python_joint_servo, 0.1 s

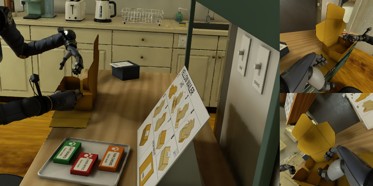R joints 1 39 -16 112 101 -32 15, 473 -106 932, -2 97 -22, 99 4 11, 35, tips 26 23 123, 24 77 125, 9 70 123, -10 41 65, -22 39 58. L joints -2 48 9 118 94 -78 9, 389 232 934, -31 -61 -73, -90 44 1, 66, tips 15 -6 124, 21 -87 125, 4 -87 125, -12 -88 122, -28 -90 109. Torso joints 677. Base. Camera 752 -1356 1425, 1 94 -35, 100 1 5
right.servo_j([0.022, 0.678, -0.278, 1.950, 1.762, -0.556, 0.260])
right.gripper.move(0.035)
right.move_thumb(0.026, 0.023, 0.123)
right.move_index(0.024, 0.077, 0.125)
right.move_middle(0.009, 0.070, 0.123)
right.move_ring(-0.010, 0.041, 0.065)
right.move_little(-0.022, 0.039, 0.058)
left.servo_j([-0.033, 0.829, 0.155, 2.062, 1.639, -1.355, 0.163])
left.gripper.move(0.066)
left.move_thumb(0.015, -0.006, 0.124)
left.move_index(0.021, -0.087, 0.125)
left.move_middle(0.004, -0.087, 0.125)
left.move_ring(-0.012, -0.088, 0.122)
left.move_little(-0.028, -0.090, 0.109)
torso.move(0.677)
base.move(0.000, 0.000, 0.000)

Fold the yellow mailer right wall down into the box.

right.servo_j([0.034, 0.662, -0.291, 1.905, 1.773, -0.578, 0.245])
right.gripper.move(0.045)
right.move_thumb(0.015, 0.018, 0.124)
right.move_middle(0.006, 0.077, 0.125)
right.move_ring(-0.010, 0.041, 0.064)
right.move_little(-0.021, 0.039, 0.057)
left.servo_j([-0.320, 0.716, 0.334, 2.207, 1.603, -1.233, 0.399])
torso.move(0.676)
